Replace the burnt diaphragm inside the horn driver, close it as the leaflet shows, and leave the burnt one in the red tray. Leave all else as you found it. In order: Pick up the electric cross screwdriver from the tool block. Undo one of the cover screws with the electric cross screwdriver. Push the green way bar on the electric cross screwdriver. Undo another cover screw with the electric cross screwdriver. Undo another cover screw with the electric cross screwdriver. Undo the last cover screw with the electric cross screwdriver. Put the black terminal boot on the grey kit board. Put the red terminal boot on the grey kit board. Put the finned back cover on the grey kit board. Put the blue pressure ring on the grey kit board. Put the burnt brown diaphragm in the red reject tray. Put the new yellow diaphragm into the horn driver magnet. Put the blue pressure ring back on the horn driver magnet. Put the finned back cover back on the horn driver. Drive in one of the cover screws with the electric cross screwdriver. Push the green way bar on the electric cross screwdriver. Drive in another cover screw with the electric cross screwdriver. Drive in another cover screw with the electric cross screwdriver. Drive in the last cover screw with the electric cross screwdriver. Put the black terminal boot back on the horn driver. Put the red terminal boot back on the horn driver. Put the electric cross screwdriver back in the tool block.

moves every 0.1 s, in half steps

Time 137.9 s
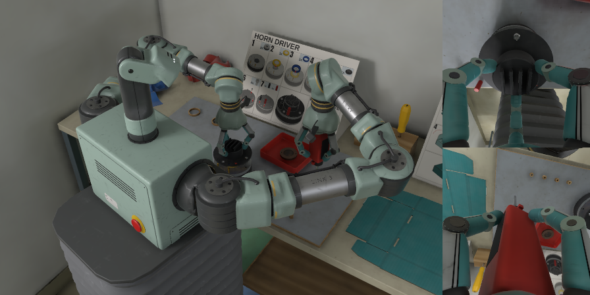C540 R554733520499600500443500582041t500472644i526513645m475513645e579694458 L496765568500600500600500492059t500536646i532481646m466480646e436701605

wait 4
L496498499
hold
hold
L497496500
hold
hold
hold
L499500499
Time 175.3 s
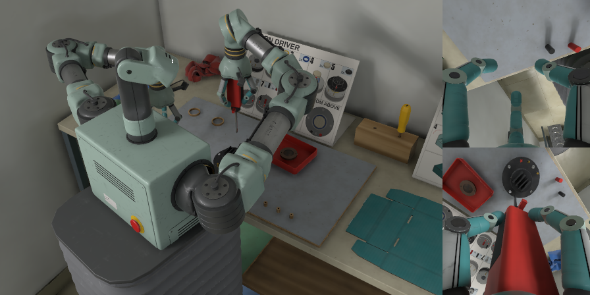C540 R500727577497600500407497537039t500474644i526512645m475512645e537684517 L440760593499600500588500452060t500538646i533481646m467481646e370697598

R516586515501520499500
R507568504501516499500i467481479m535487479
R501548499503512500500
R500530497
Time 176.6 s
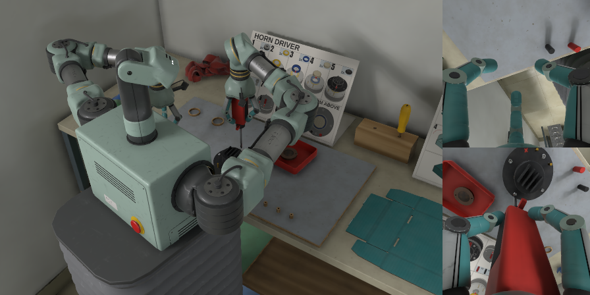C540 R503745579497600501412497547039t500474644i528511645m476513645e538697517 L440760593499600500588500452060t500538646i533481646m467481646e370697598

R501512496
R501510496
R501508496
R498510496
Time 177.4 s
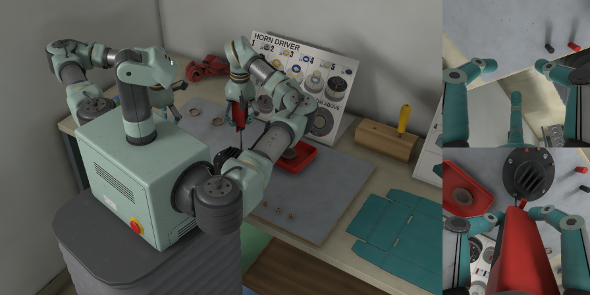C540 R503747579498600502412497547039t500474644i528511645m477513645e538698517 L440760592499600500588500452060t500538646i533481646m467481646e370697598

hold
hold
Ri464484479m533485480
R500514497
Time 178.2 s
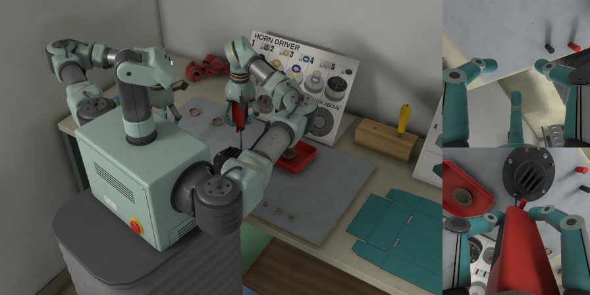C540 R503748579498600501412497547039t500474644i528511645m476513645e538699517 L440760592499600500588500452060t500538646i533481646m467481646e370697598

R500514497
hold
hold
R498514496
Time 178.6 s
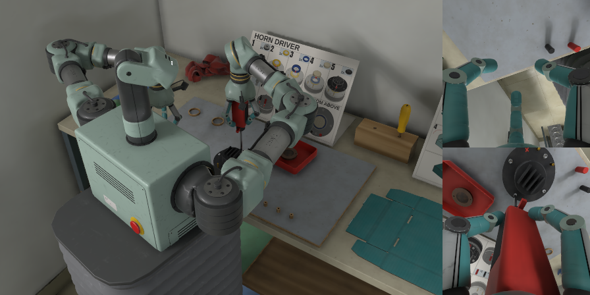C540 R503748579498600501412497547039t500474644i528511645m476513645e538699517 L440760592499600500588500452060t500538646i533481646m467481646e370697598

hold
R500514497
hold
R500514497
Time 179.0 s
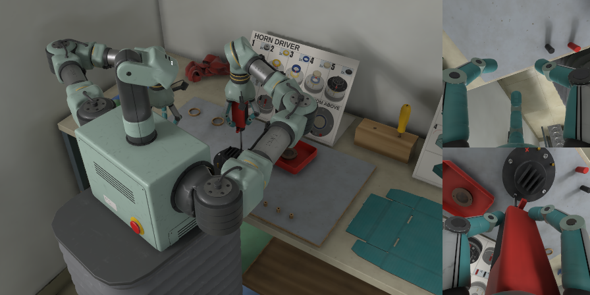C540 R503748579498600501412497547039t500474644i528511645m476513645e538699517 L440760592499600500588500452060t500538646i533481646m467481646e370697598

hold
Rm532483480
R501514496
hold
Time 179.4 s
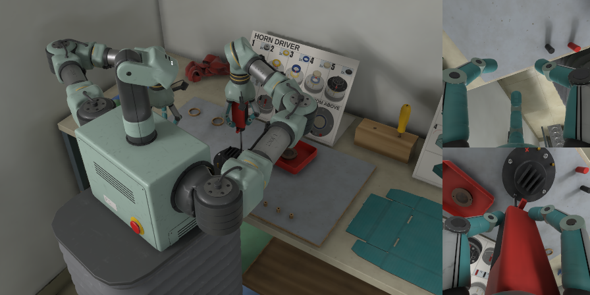C540 R502748579498600501412497547039t500474644i527512645m476512645e538699517 L440760592499600500588500452060t500538646i533481646m467481646e370697598

hold
R500514497
hold
hold
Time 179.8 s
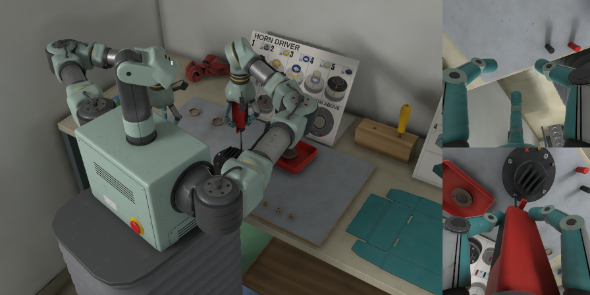C540 R503748579497600501412497547039t500474644i527512645m476512645e538699517 L440760592499600500588500452060t500538646i533481646m467481646e370697598

hold
hold
hold
hold
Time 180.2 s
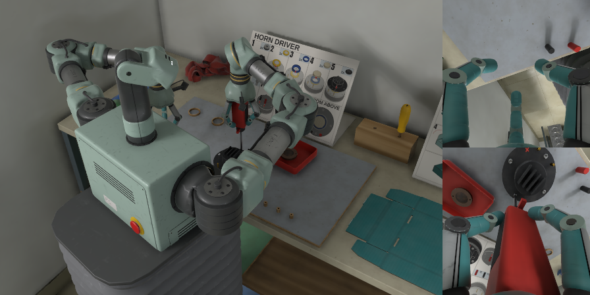C540 R503748579498600501412497546039t500474644i528511645m477513645e538699517 L440760592499600500588500452060t500538646i533481646m467481646e370697598

hold
Ri463486479m530481480
hold
hold
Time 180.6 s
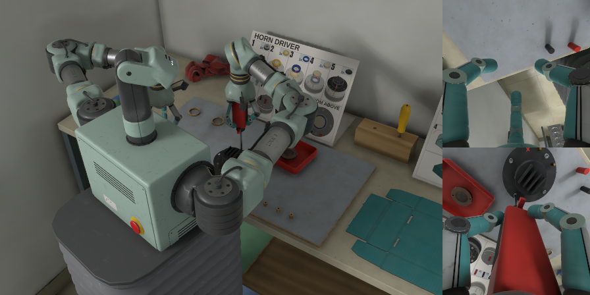C540 R503748580498600502411497546039t500474644i530509645m478514645e538699517 L440760592499600500588500452060t500538646i533481646m467481646e370697598

Ri461488478m528480480
hold
hold
hold
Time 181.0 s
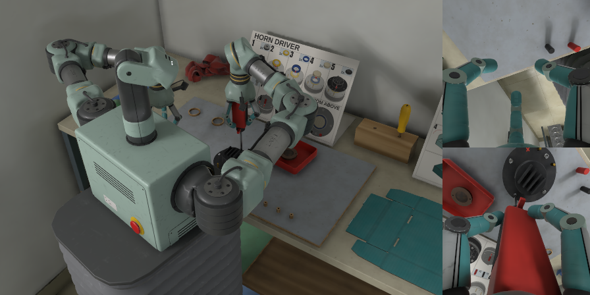C540 R503748579498600502411497546039t500474644i530509645m478514645e538699517 L440760592499600500588500452060t500538646i533481646m467481646e370697598

Ri460489479m527479480
hold
hold
Ri459491479m527478481
hold
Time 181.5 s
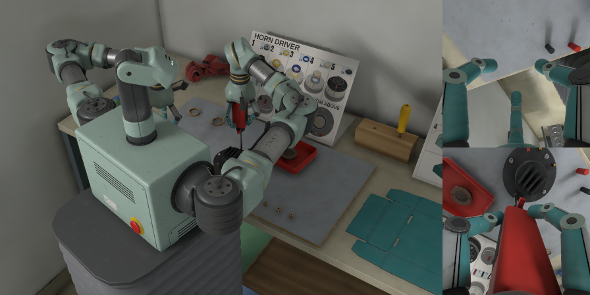C540 R503748579498600502411497545039t500474644i530509645m479514645e538699517 L440760592499600500588500452060t500538646i533481646m467481646e370697598

Rm526477480
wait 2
R500512494499490501500i459492478m526477480
R500510494499474501500
R500502497499460501500
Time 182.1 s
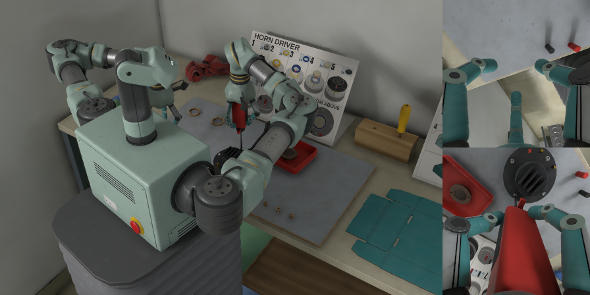C540 R502748579498600501408497539039t500474644i528511645m477512645e538699517 L440760592499600500588500452060t500538646i533481646m467481646e370697598

R500496497500458500500
R500494497500470500500
R500494497i465486480m532482480
Ri467484480m534484479
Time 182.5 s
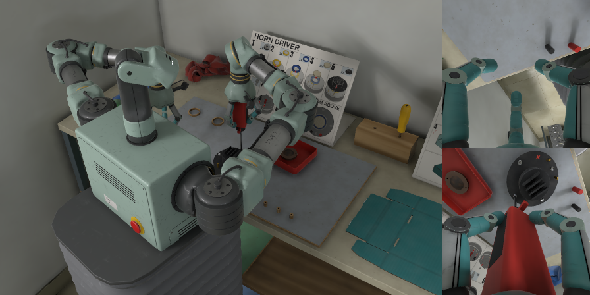C540 R503748579497600500402497520039t500474644i523515645m472508645e538697517 L440760593499600500588500452060t500538646i533481646m467481646e370697598

hold
Ri468483480m536485479
hold
R500494497i469482481m536486479 L503502491t500493500i493504500m507504500
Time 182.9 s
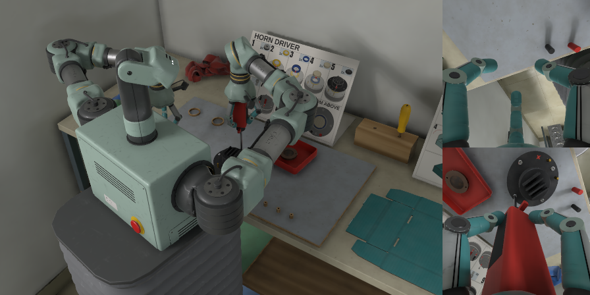C540 R503748579497600500402497520039t500474644i524515645m473509645e538697517 L440760593499600500588500452060t500538646i533481646m467481646e370697598

R500492497 L510510484t500489500i490506500m510506500
R500488497 L518522473t500489500i490506500m510506500
R500484497i469482480m536486478 L526534458t500492500
R501476496 L534546447501500499500t500493498i490506496m510506496
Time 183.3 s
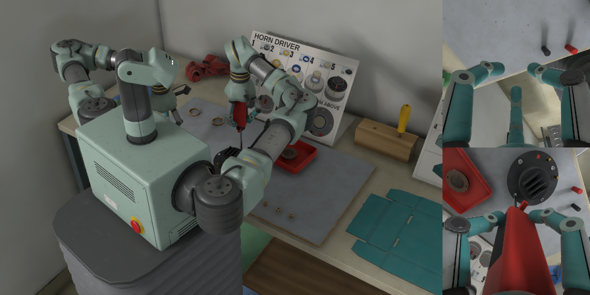C540 R503747579497600500402497520039t500474644i524514645m473510645e538696517 L442763589499600500588501452036t500525646i523487647m477487647e374699600

R500464494 L541556437t500498500i498502500m502501500
R514454480500508500500i469481480m537487478 L541558437t500495499i493504498m507504498
R533454457500518500500 L536554443t500486494i483510491m517510491
R556460429500528500500 L527544457t500499500i499501500m501501500
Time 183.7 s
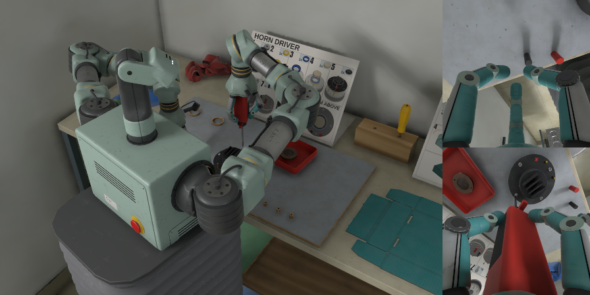C540 R505741577497600500403497524039t500474644i525513645m474511645e540692515 L449773580500600500588500452015t500517644i513493643m488493643e385704604

R573470409500536500500 L518534470t500494498i492505497m508505497
R584478398500540500500 L509522481t500508504i510494506m490494506
R587482392500542500500e590518412 L504510490
R588484391500542500500i468481480m536487479e584516406 Lt500506503
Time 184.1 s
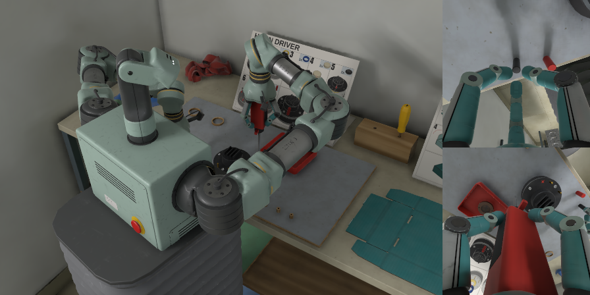C540 R520737559498600502412497548039t500474644i526513645m474511645e560693498 L452778576500600500588500452023t500521646i517491646m484491646e389707605

R588484393500542500500
R590486392499542501500
R590486392499542501500
R590484392497542500500
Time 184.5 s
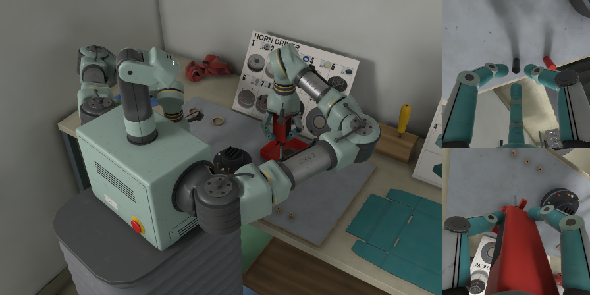C540 R534736543498600502425497566039t500474644i527511645m476512645e570695483 L452779576500600500588500452027t500521647i518489647m482489647e389707605

R588484393499542499500
R581484401499540499500
R572486411500534500500
R558488428500528500500
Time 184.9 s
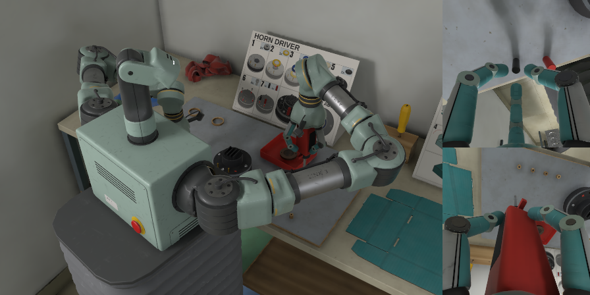C540 R548734527498600503442497582039t500474644i527511645m476512645e577695464 L452778576500600500588500452027t500521647i518489647m482489647e389707605

R543492447500520500500
R528492465497514500500
hold
hold
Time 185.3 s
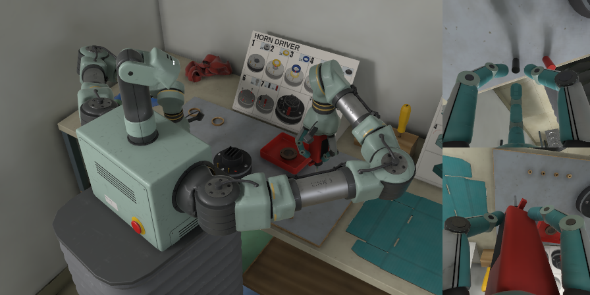C540 R554733519498600502451497587039t500474644i527511645m476512645e579695455 L452778576500600500588500452027t500521647i518489647m482489647e389707605

hold
hold
hold
L500512497
L499526499500502500500
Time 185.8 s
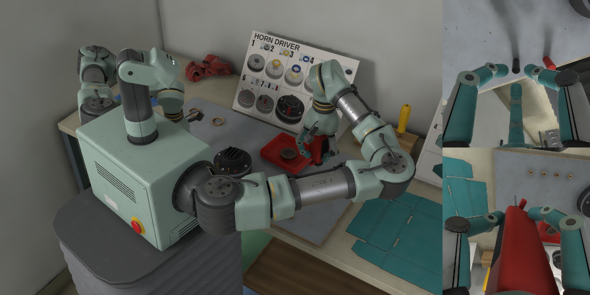C540 R554733519499600502451498587039t500474644i527511645m476512645e579694456 L452779576500600500588500452027t500521647i518489647m482489647e389707605

L499534499
L499532499
L497524497
L499514499
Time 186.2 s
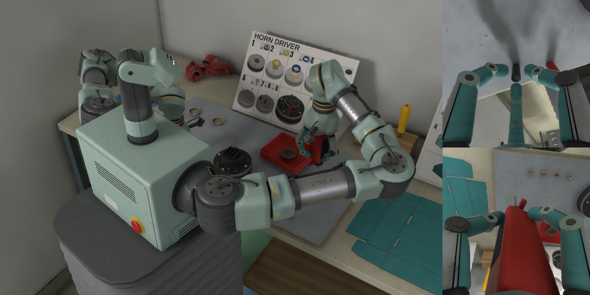C540 R554733519499600502451498587039t500474644i527511645m476512645e579694456 L452785576500600500587500451027t500521647i518489647m482489647e389710604

hold
hold
hold
Lt500495500i495503500m505503500
hold
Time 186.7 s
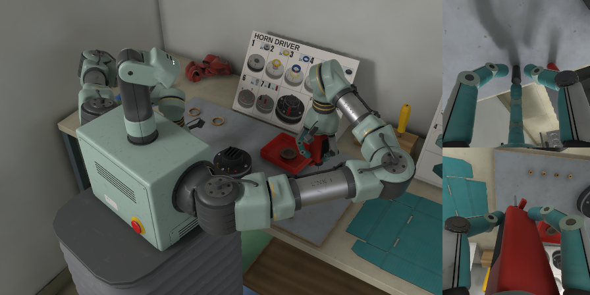C540 R554733519499600502451498587039t500474644i527511645m476512645e579694456 L452786576500600500587500451025t500520647i518490647m482490647e389711604

Lt500495500i495503500m505503500
Lt500495500i495503500m505503500
Ri465483479 Lt500495500i495503500m505503500
Lt500495500i495503500m505503500
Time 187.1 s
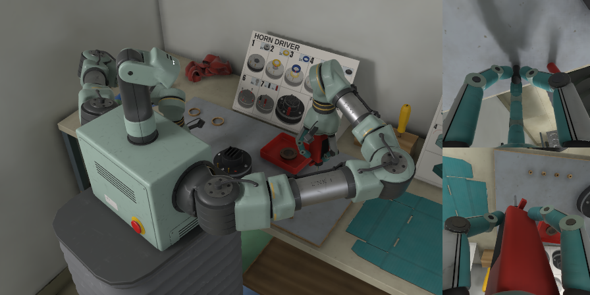C540 R554733519499600502451498587039t500474644i527511645m476512645e579694456 L452786576500600500587500451012t500514647i512493647m488493647e389711604

Lt500495497i493504496m508504496
Lt500484490i479512484m521512484
Lt500474482i468518471m532519471
Lt500472480i466519468m534520468
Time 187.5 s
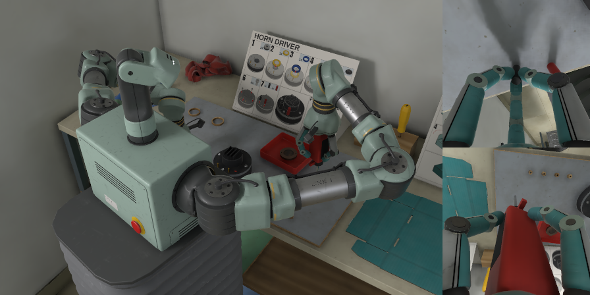C540 R554733519499600502451498587039t500474644i527511645m476512645e579694456 L452786576500600500587500451007t500512646i510495646m490494646e389711604

L500494497t500473481i466519469m533519469
L500484497i467519470
L500474497m533520469
L499466499t500474482
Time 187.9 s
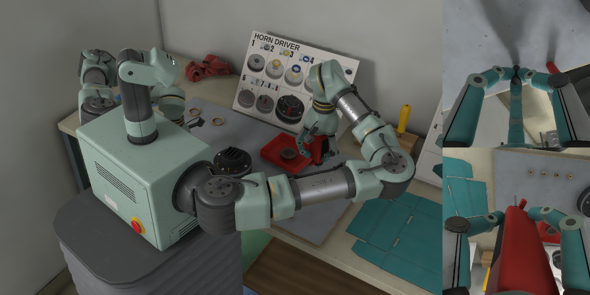C540 R554733519499600502451498587039t500474644i527511645m476512645e579694456 L452784576500600500587500451007t500511645i510494646m490494646e389710604

L499470499
L499480499
hold
hold
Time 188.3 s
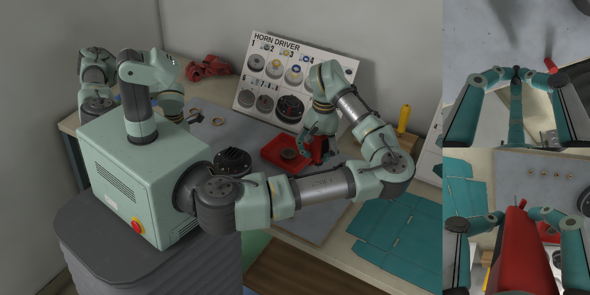C540 R554733519499600502451498587039t500474644i527511645m476512645e579694456 L452780576500600500587500451007t500511645i510494646m490494646e389708605

hold
L508486494
L520476488
L541466478
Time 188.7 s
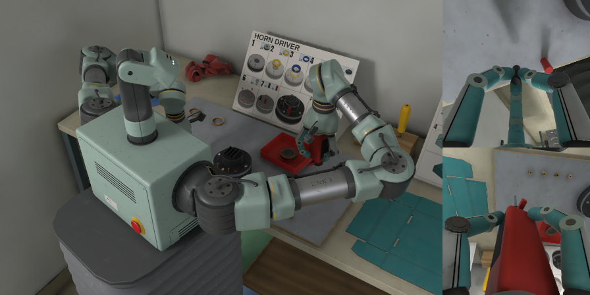C540 R554733519499600502451498587039t500474644i527511645m476512645e579694456 L454778575500600500587500451007t500511645i510494646m490494646e390708605

L557462472500498503500
L577458463e609484519
L588456457500500503500
L594456454500500503500
